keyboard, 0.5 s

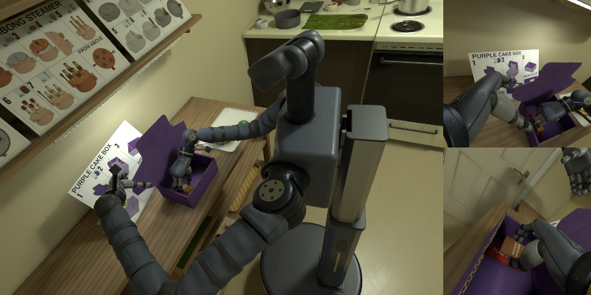R -354 889 682, -15 95 -27, -46 -31 -83, 40, tips 15 16 125, 24 72 125, 6 72 125, -10 42 56, -22 42 51. L -452 669 571, 35 67 65, 88 0 -48, 96, tips 15 12 123, 21 -106 124, 4 -106 125, -13 -107 122, -28 -104 102. Base. Camera 950, -15 70 70, 98 20 0

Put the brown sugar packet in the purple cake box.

R> f24 x15
